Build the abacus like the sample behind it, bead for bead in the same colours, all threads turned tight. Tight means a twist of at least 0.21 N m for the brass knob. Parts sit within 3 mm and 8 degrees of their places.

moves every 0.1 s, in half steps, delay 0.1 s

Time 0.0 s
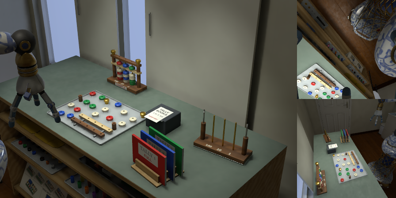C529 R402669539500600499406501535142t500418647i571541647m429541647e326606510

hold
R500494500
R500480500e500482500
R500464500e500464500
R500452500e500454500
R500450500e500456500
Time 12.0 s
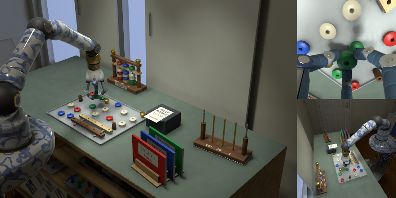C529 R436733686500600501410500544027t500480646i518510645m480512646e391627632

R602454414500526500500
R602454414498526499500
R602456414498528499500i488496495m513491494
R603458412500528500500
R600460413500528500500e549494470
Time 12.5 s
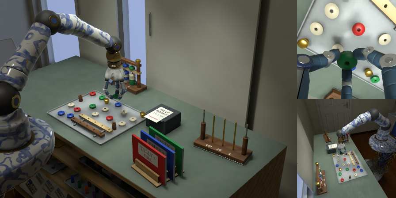C529 R459722666500600501421499562027t500480646i518510645m480512646e401620624

R603460412497530501500e549502470
R602462414497530501500e553508470
R603462412500528500500e558510465
R603464412501526498500
R605464412500524500500
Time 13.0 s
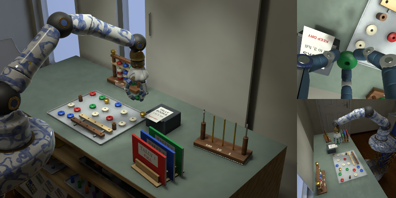C529 R488711641499600501442499581027t500481646i518510645m480512646e418621613

R605466412500522500500
R602470414500522500500
R595472418501518498500
R585476428501514498500
R566480445500510500500i488497495m514491493
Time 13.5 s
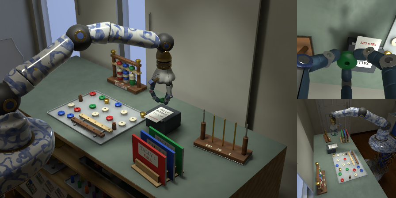C529 R512704620499600501457499590027t500481646i518510645m480512646e433629602

R546486461
R524494481
R508498493499500497500
hold
hold
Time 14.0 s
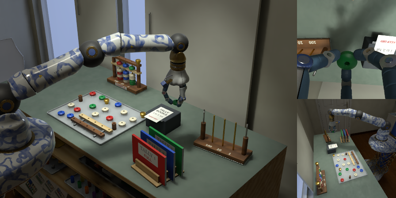C529 R522701611500600500461500592027t500481646i518511645m479512646e443639593

hold
B503494500
B508483501
Rm514492493 B513471501
B518460501
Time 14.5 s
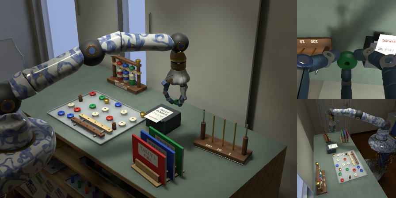C529 R526700610500600500461500592027t500481646i518511645m479512646e449638591

B522451501
B526444502
B527441502
B528440502
B526442502
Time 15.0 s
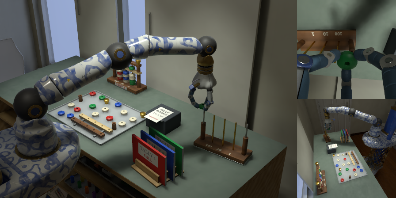C529 R554701600500600500461500592027t500481646i518511645m479512646e478638580

B525446502
Rt499508497i489496496m515493493 B521453501
B518462501
B512473501
B507486501
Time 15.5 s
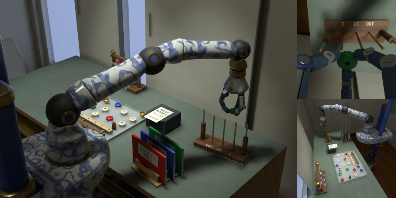C529 R578701592500600500460500592027t500481646i518511646m480512646e498638573

hold
hold
hold
hold
R497512505
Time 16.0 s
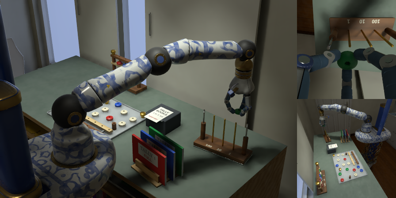C529 R581701592500600500460500592027t500481646i518511646m480513646e502638572

R495520509
R496516507
hold
R500500500
hold
